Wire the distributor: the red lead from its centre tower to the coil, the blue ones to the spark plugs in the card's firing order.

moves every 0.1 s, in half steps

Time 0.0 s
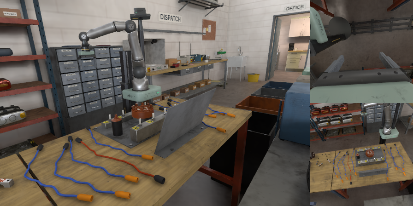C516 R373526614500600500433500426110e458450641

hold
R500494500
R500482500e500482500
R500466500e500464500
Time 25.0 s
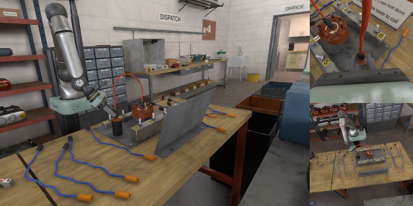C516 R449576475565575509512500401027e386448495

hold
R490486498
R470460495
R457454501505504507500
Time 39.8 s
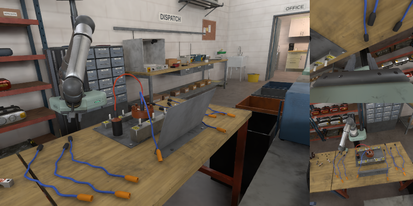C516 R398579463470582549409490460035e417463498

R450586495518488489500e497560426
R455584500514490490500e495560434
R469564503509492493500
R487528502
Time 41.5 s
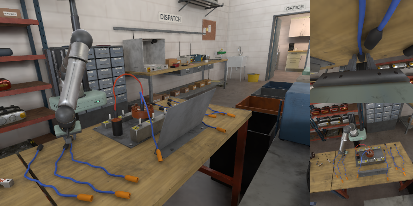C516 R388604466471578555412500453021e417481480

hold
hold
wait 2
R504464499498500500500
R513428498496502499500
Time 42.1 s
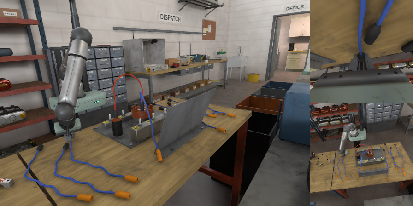C516 R389598465471579554412500453021e417479482

R527412499492504501500
R541410499487504502500
R553414497484508501500e500436573
R563420497482510501500
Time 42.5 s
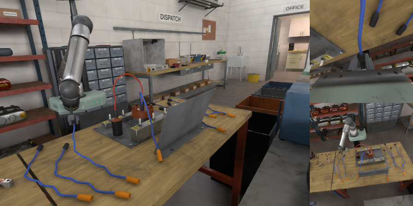C516 R399579465473585546409494458021e416463496

R572428494479510502500
R578432493475512502500
R582438496473514501500
R586442495473514501500
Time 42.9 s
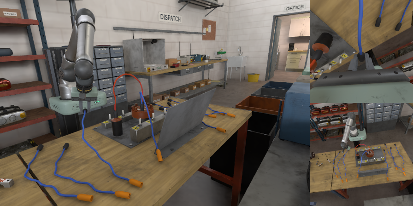C516 R417564464476592531406486469021e415453511

R588446495471512501500
R590448495471512501500
R592450496471514501500
R594450496469514501500
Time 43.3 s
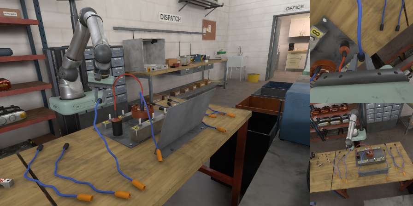C516 R437552463477596513404479483021e416449523

R591454500467514502500
R593458504467512504500e531510554
R596462507467512504500e539518556
R597466513465510504500
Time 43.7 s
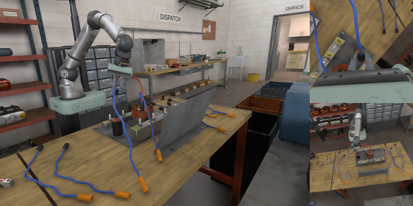C516 R458543464474596490403474498021e422451535

R594474518465508504500
R595482527465508504500
R594492533467508502500
R592500540467506500500
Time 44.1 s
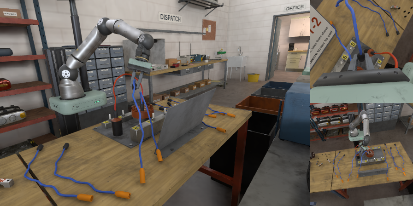C516 R480539471471590468404473511021e432459547

R587508546466504498500
R580518554466502498500
R565532560464502496500
R550544563465500492500e521560591
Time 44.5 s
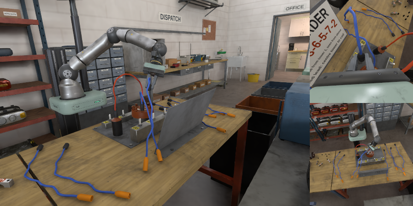C516 R496545483472579446404480520021e440471562

R523556565465498490500e507556601
R501566565468498488500
R482572558470498487500
R473574550476498488500
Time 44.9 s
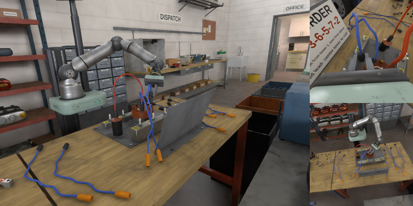C516 R495560497480566428403494522021e440483584

R473566536483500491500
R480554523489500494500
R490532510494500497500
hold
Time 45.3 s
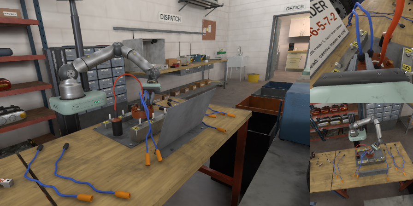C516 R492569501483561423402500522021e438492595

hold
R500500500
hold
hold
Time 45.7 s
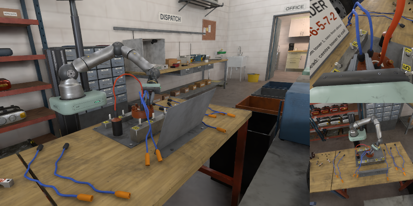C516 R492569501483562423402499522021e438492595

R500508502502498500500
R499518504
R500526502
R500530500502500500500
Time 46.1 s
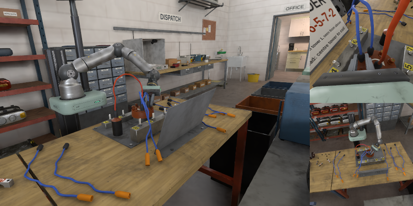C516 R492574502483562424402499521021e439493595

R498530498
R498528498504500499500
R498524498
hold
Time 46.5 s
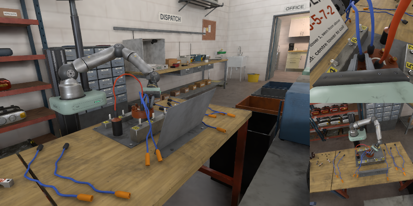C516 R492576502483563424402500521021e440495595

hold
R500508500502500500500
R500500502
R500498502500500500500
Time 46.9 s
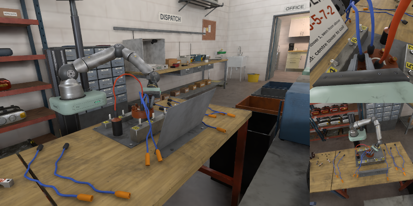C516 R492576502483563424402499521021e439495595

R500498502500500500500
hold
hold
R500498502500500500510
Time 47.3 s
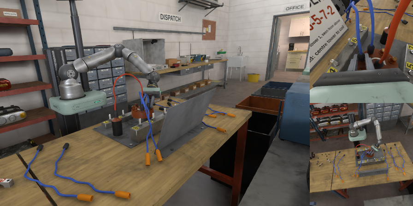C516 R492576502483562424402499521024e439495595

R500498502500500500506
hold
hold
R504488511
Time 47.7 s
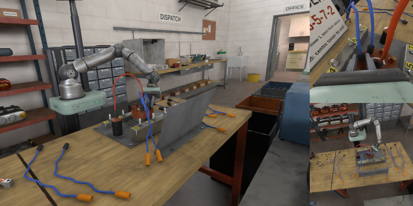C516 R492576502483562424402499521027e439495595

R508466534
R527462531507500497500
R559478498519502493500
R577496456528502491503
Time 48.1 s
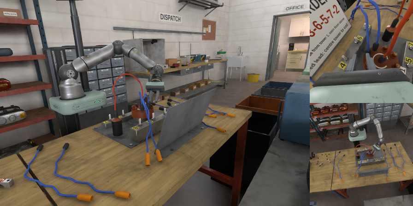C516 R501569505485570430402501522027e439490591

R572504433529502487500
R559504419525502486500
R545502406523500486500
R530498400521500485500
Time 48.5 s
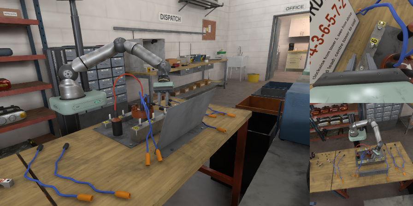C516 R513570486492583445403506524030e448486568

R514494399519500487500
R504492397514498488500
R493494397510498488500
R485494398508498487500
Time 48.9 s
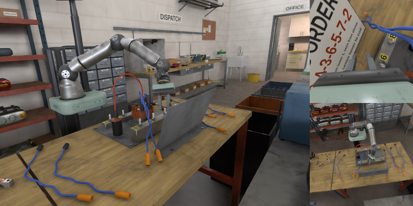C516 R513568463500588453404513524030e449483547

R477496401508498489500
R468500401506498489500
R462506404504498489500
R457512407504498489500
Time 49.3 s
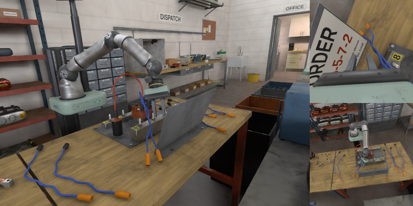C516 R505569441508590457405520523030e446479529

R457520411504500487500
R456530413507500485500
R454538417509500483500
R455548421511502482500
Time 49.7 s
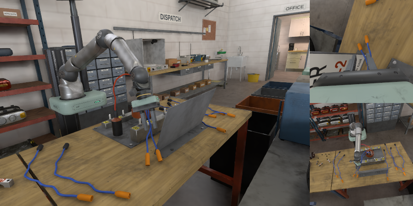C516 R495576422519591462408529525030e439479510

R458556428511504482500
R467564435511504482500
R477570447513502482500
R486556465510502488500
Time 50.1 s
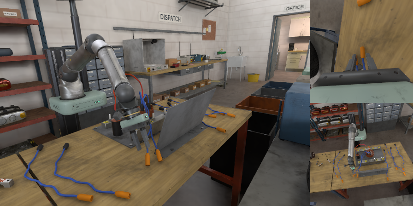C516 R488591408529591470413538531030e430486490

R495526485
hold
hold
hold
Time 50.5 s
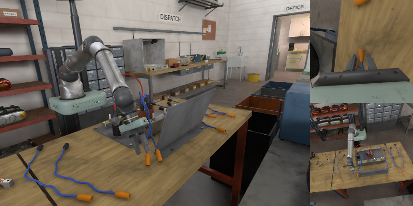C516 R488592407530591471413539531030e429488487

R508516501
R517532505500498500500
R519538505
R518532503
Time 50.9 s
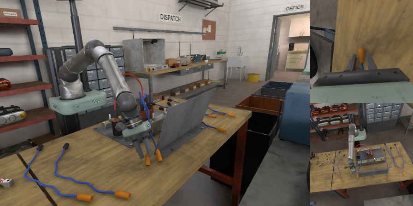C516 R492599408531591471413539530030e431493486

R510520502
R504506501
hold
R500502502500498498470
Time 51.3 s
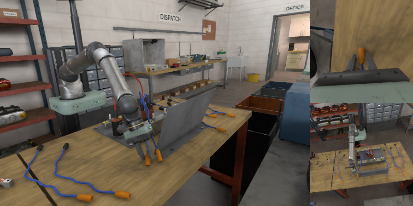C516 R493600408531591471413539530030e432495486

hold
hold
hold
hold
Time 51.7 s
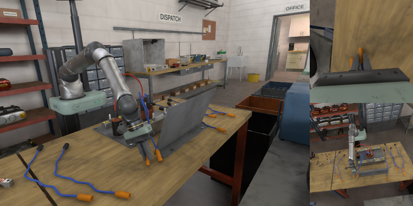C516 R492601408532591472413540530011e431495485

hold
hold
R500464500502500502500
R499426504504498503500
R500404514510494504500
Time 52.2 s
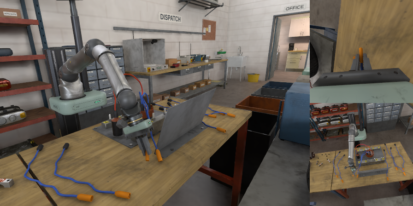C516 R492593409531591473413539530011e430490487

R500402522515488507500
R500412533521482508500
R501430541527478509500e490486498
R504446545529478509500e497502493
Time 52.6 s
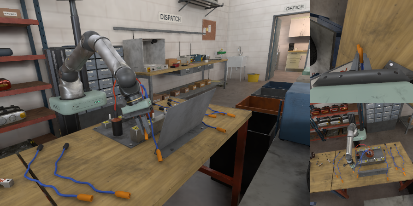C516 R492573416528596491407529523011e427482488

R509458552529476511500e496510489
R512460561527476511500e501512492
R518462570527476509500
R528468586527476511500
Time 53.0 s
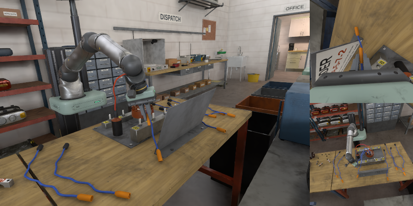C516 R495564429520597515402518511010e427484487

R532478595526476513500
R529498602526476513500
R522514605528478513500
R513520602526478513500
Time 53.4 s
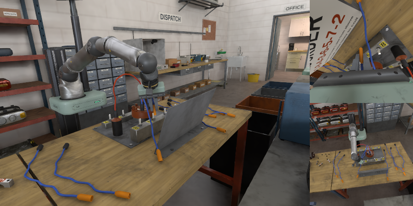C516 R501563452506593537400508495010e433490490

R503518598526476513500
R492510594526474513500
R487506585525474510500
R486514571521480508500
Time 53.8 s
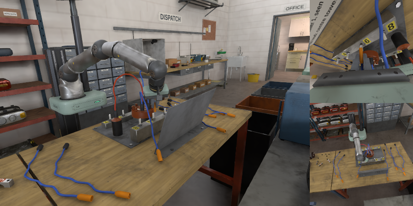C516 R500565473489584554403502477010e437493494

R487520553515484507500
R493514529510490504500
hold
hold
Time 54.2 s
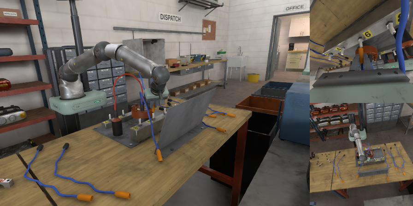C516 R499568480482579559405501469013e439495495

hold
R498510500498502502500
R498520502496504501500
R498522502
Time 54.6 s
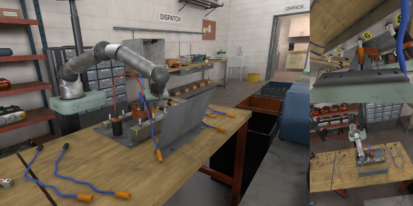C516 R498571480482579558404500471015e439494495

R500520500
R500522498
R500524498498500502500
R498530500
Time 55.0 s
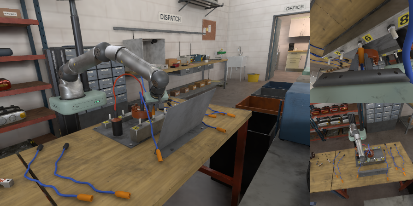C516 R498574480482579558404500471016e440496495

R498534500496500499500
R498538502
R498546502496500501500
R498546502
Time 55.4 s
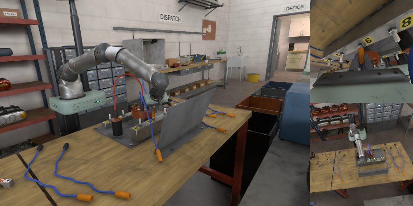C516 R498576480482579558404500471016e440497495

R502502498498500500500
hold
hold
hold
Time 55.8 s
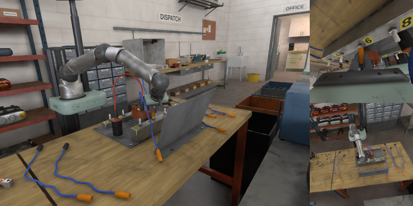C516 R498576480482579558404500471016e440497495

hold
hold
R501504496496502499500
hold
hold
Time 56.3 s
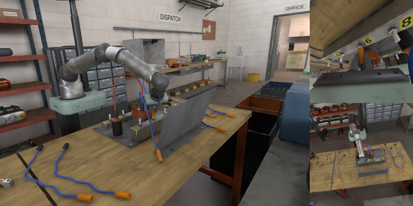C516 R498576480482580558404500471016e440497495

R501504496498500500511
hold
R503496496
R505470485
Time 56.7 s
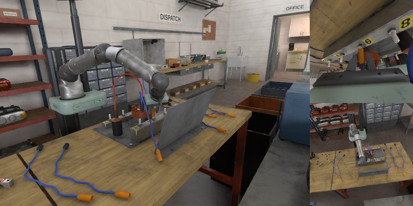C516 R499575479482580557404499471027e440497495

R512448464498502500508
R524444443493504493500
R535452429486506485500
R527460417481508479500
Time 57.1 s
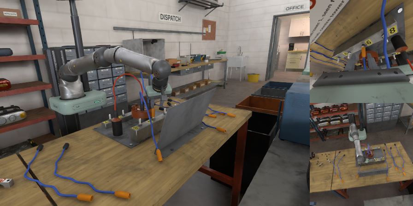C516 R504564466491585551403505475035e439502491

R507470414482510477500
R468478425489510482500
R432492446498508489500
R411500464503506496500
